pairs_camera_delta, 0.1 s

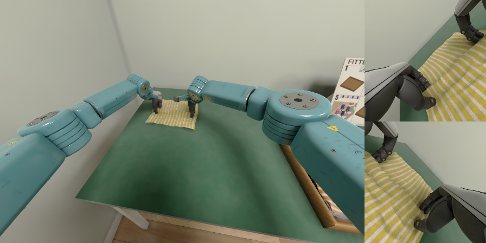R 52 -51 659, 0 73 68, 6 -68 73, 25, tips 15 17 125, 21 58 125, 4 58 125. L -135 -71 680, 0 72 69, -20 68 -71, 23, tips 15 -20 125, 21 -58 126, 4 -59 125. Base. Head 0 42. Camera 1198, 0 -74 -67

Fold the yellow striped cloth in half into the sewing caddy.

R: position x=+0 y=+0 z=+2 rotation rx=+0.2 ry=+0.1 rz=+0.0 grip=-5 thumb thumb_x=+0 thumb_y=+5 thumb_z=+0 index index_x=+0 index_y=+0 index_z=+1 | L: position x=+0 y=+2 z=+1 grip=-2 thumb thumb_x=+1 thumb_y=-2 thumb_z=+0 index index_x=+0 index_y=+0 index_z=+0 middle middle_x=+0 middle_y=+0 middle_z=+0 | base forward=+0 left=+0 turn_left=+0.0
